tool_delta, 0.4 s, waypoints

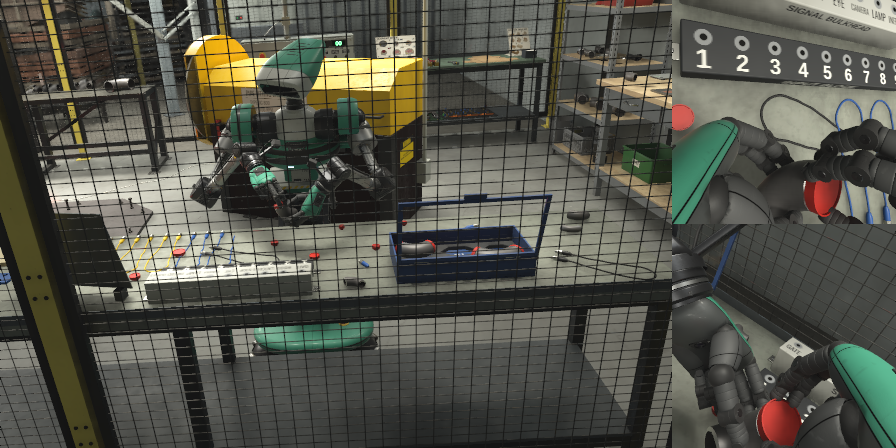R -216 637 1670, 37 92 -13, 29 -25 -93, 33, tips 14 21 124, 24 68 125, 6 71 125, -10 43 56, -22 42 51. L -197 670 1677, -82 37 44, 8 -69 72, 33, tips 12 -28 123, 24 -75 126, 5 -77 127, -10 -43 56, -22 -42 51. Base. Camera 809, -2 40 92, 100 6 0

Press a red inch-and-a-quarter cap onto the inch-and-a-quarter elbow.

R499499476501500500485t503532490i498484496m500484495r500500500l500500500 L507506499499501502485t507469487i497524493m501524491
